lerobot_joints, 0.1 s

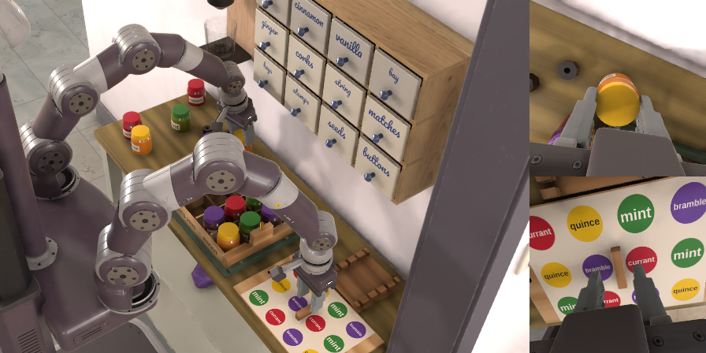R joints 31 19 25 97 1 39 -32, 391 -388 58, 1 1 -100, 0 -100 -1, 36. L joints -8 33 20 76 -7 37 25, 574 135 65, 23 5 -97, 21 -98 0, 47. Torso joints 550. Base. Camera -298 -1073 1357, 45 56 -70, 81 -59 4
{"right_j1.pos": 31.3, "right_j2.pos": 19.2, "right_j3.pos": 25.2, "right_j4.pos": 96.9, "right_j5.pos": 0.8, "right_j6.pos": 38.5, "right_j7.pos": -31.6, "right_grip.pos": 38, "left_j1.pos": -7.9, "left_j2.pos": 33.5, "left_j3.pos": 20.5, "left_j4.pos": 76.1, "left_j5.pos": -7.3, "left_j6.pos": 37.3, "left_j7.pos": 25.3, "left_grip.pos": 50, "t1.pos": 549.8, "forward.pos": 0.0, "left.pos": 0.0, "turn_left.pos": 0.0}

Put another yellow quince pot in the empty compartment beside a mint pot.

{"right_j1.pos": 31.3, "right_j2.pos": 19.1, "right_j3.pos": 25.2, "right_j4.pos": 96.9, "right_j5.pos": 0.8, "right_j6.pos": 38.5, "right_j7.pos": -31.6, "right_grip.pos": 38, "left_j1.pos": -8.0, "left_j2.pos": 33.5, "left_j3.pos": 20.5, "left_j4.pos": 76.1, "left_j5.pos": -7.6, "left_j6.pos": 37.5, "left_j7.pos": 25.6, "left_grip.pos": 39, "t1.pos": 549.7, "forward.pos": 0.0, "left.pos": -0.1, "turn_left.pos": 0.0}
